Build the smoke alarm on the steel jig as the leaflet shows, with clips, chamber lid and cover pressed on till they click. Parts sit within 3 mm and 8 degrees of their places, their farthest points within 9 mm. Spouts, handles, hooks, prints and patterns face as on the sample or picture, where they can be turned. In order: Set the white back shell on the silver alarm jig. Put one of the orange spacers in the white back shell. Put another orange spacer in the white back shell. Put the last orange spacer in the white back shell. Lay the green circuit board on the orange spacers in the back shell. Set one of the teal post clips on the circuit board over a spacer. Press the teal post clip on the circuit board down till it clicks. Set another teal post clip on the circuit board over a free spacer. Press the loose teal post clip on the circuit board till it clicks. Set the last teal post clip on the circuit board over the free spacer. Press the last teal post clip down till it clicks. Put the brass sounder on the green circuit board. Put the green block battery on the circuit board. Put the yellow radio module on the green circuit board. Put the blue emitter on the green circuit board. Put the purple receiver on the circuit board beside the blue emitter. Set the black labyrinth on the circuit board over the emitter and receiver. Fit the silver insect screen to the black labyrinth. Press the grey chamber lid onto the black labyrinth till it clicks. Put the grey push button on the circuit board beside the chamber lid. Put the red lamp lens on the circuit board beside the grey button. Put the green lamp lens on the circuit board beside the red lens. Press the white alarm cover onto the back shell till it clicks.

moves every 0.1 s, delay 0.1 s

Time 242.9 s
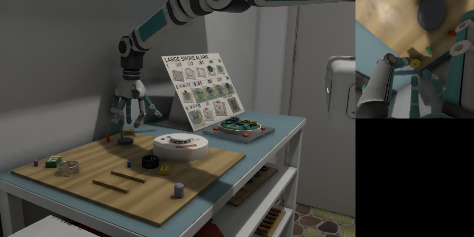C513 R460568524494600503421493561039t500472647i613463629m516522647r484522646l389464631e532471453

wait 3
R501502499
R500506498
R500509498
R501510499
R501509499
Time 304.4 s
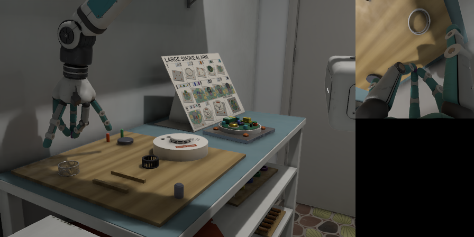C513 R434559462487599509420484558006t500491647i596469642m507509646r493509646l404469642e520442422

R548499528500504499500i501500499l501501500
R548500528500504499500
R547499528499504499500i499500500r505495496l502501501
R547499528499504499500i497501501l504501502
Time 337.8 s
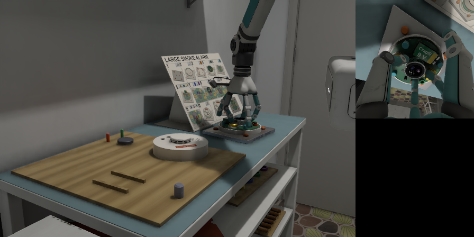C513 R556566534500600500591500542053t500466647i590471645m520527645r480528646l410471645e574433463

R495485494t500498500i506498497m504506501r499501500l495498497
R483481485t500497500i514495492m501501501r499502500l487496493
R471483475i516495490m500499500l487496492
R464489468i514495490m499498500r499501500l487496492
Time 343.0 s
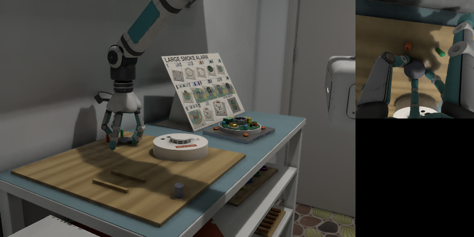C513 R460574496500600500598500518049t500468647i611464631m519527646r481526647l388463630e527455444

Rt500499500m497496500r500499500
Rt500507497i501500499m497496498r504495498
Rt500520490i499501501m490487492r510485492l502501502
Rt500531482i496502504m485479486r517477485l505502505
R501498500t500533480i494502505m483477484r518475483l508503507
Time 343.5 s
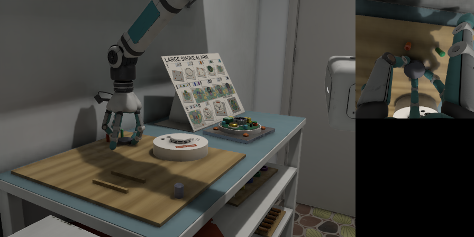C513 R460574496500600500598500518045t500470646i610464632m518524646r482525647l388463630e527455444

R501493500i494502505m484477485l508503506
R503486499t500531481i494502504l506502505
R509475500i495501503l506502505
R519467501i496501503l506502504
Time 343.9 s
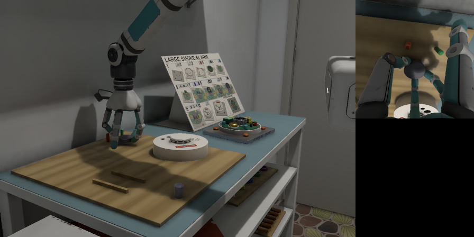C513 R460572496500600500598500518043t500472646i603467637m517524646r482525646l396466637e527453443

R534470502i494502504l504501503
R546478501
R554487502i498501501l503501502
R556494502i499500501l501500500
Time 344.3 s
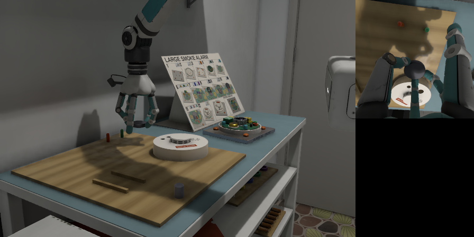C513 R473560497500600500598500518043t500472646i597469642m517524646r482525646l400468640e536437442

R556498503i498500501l499500499
R555499505i498501501l500500499
R555499508i501500499l503501502
R555499510i500500499l505502503
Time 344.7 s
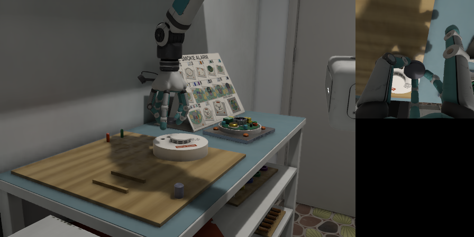C513 R497559499499600500598501518043t500472646i595469643m517524646r482525646l402468641e547426443

R555499514i498500501r517474483l505502503
R553499517
R551499522i496501502
R549499526
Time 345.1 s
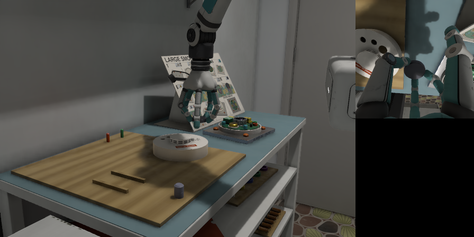C513 R520559505499600500598501518043t500472646i594469643m517524646r482525646l407470644e558421447

R546499531i498501501l502500501
R542500535i498501501
R539501537
R537501537
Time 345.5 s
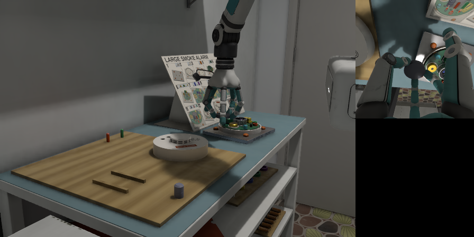C513 R540559518499600500598501518043t500472646i591470645m517524646r482525646l408470644e568423453

R533502532
R526503526
R517504516
R509505508
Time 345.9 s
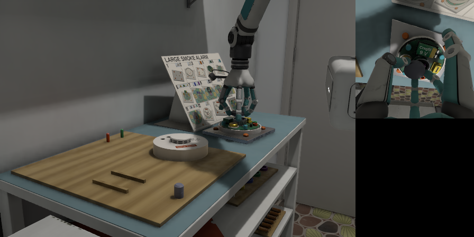C513 R554560533500600500598500518043t500472646i590471645m517524646r482525646l409470645e574429460

R504502503
R501500500
hold
hold
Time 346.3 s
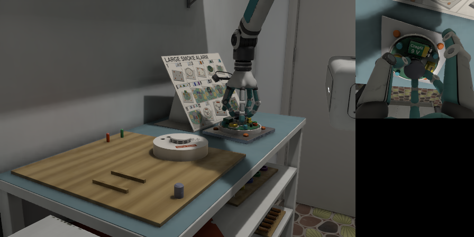C513 R556562535500600500598500518043t500472646i590471645m517524646r482525646l409470645e575431462

hold
hold
R500498497
hold
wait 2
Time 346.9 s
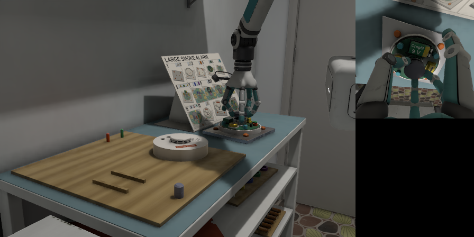C513 R556562535500600500598500518043t500472646i590471645m517524646r482525646l409470645e575431462

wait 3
R500500499
R500501499
R501503499
R501504499
R501503499
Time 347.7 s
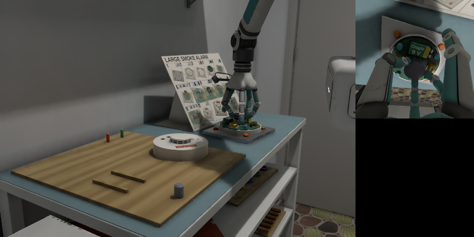C513 R556563535500600500598500518043t500472646i590471645m517524646r482525646l409470645e575431462

R500501499500500500500
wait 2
R501501499
R501503499
R500505498
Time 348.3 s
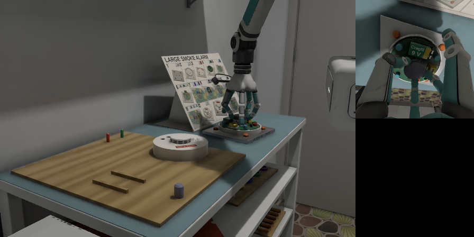C513 R556564535500600500598500518043t500472646i590471645m517524646r482525646l409470645e575432463

R500507498
R501509498
R501511498
R501512498r518476484
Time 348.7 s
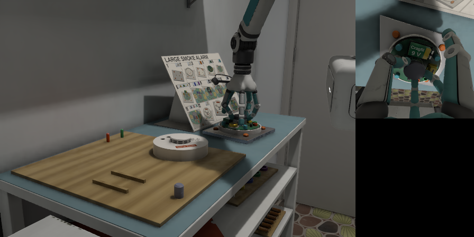C513 R556565535500600500598500518043t500472645i590471645m517524645r482525646l409470645e575433463

R500512498
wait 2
R501507498
R501503498
R501501499
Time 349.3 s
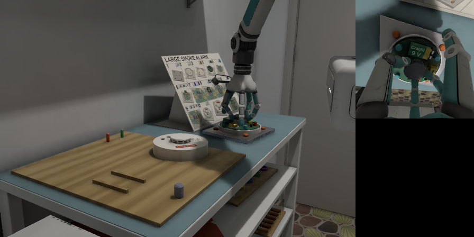C513 R556565535500600500598500518043t500472645i590471645m517524645r482525646l409470645e575433463

R501498499t500524487m488482490r514481490
Rt500509496m496494497r505493497
Rt500499500m500499500r500499500
R500499499500500500500m500500499r500500499
Rm500500499
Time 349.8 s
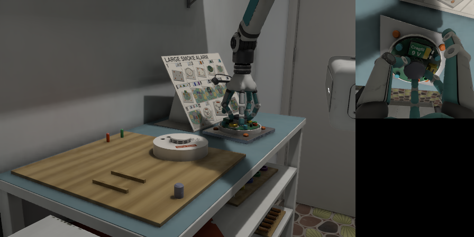C513 R556564535500600500598500518046t500470646i590471645m518525646r481526646l409470645e575432463

Rt500500499m500501499r500501499
Rt500498500m501502500r499502500
Rt500497499m502502500r498502500
Rr499502500
Rt500498500i505498497r499501500l495498497
R501498498t500498501i513496492m501501501l488496492
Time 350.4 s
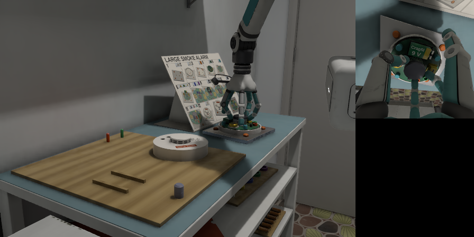C513 R556564535500600500598500518053t500467645i590471645m520528645r480529646l409470645e575432463

R501493498i518494489m501501501r499501501l487496492
R500487497t500499501i519494486r500500501l482495487
R497479490t500503501m498497501r502497501l487496490
R493475480t500507500m496494500r504494500
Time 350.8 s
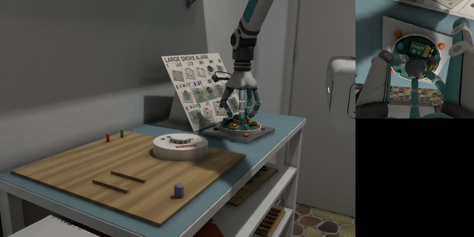C513 R555561534500600500598500518055t500465646i608465633m521529646r479529647l393465634e575431462

R486480467t500510500m494491500r506491500
R481488455t500506500m497495500r503495500
R479495449t500508497i498501502m495493497r505493497l501500501
R479497449500499500500t500501500i501500500m499499500r501499500l500500499
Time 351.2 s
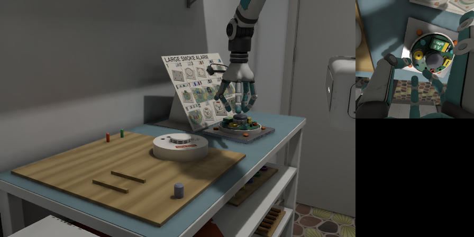C513 R549554519500600500598500518038t500474646i613463629m516522647r484522647l387463630e573420453

R480498449t500503500m498497500r502497500
R480499449t500506498i499500501m496495498r504495498l501500500
R479499449499499500500t500520489i494502505m489485490r511485490l501501501
R479499450t500500501i499500500m500499501r501499501l496499496
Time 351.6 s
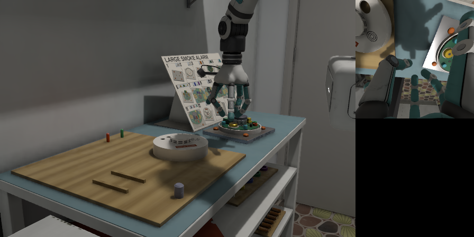C513 R540554497501600500598499519026t500480645i612464629m512517645r487518645l392465633e569412442

R480499450t500501500i499500500m499498500r502498500l496499496
R480500449t500505497i497501503m496495497r504495497l499499499
R480499449t500494503i502499499m503504502r497504502l495498495
R479499450500499501500i502499498m504506503
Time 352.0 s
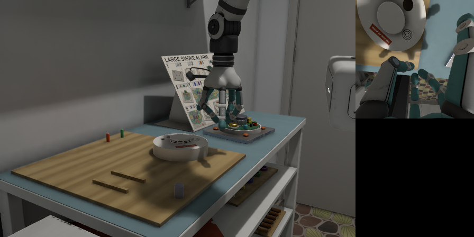C513 R531554475501600500598499520010t500488641i609464632m508511642r492511642l393465634e565407431

R479499450i503499497l494498494
R480499450499499500500t500496502l497499498
R480499450
R479500450i502499498l496499496
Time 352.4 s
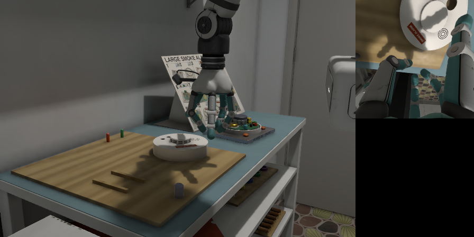C513 R521554454501600500598499521028t500478646i609464633m513518646r487517646l390464632e561404421

R480499450l497499498
R480499450499499501500
R480500450i504499496
R479502451
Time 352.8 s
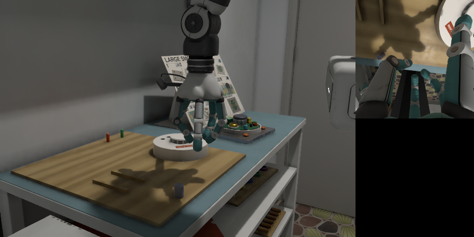C513 R512554432501600500598499522029t500477647i609464633m513518646r487518646l387463629e557402411

R480506452
R481511456i503499498
R485518466499499500500
R490521477i504499496
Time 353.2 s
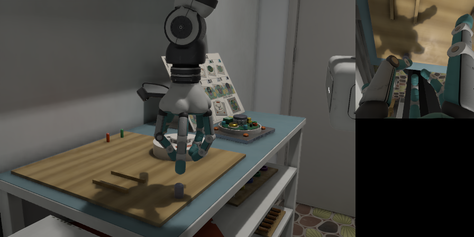C513 R504557412501600500597499522029t500477647i610464632m513518646r487518646l388463630e551404402

R496518488i502499498
R499512496
R501506500
R501501500500500501500
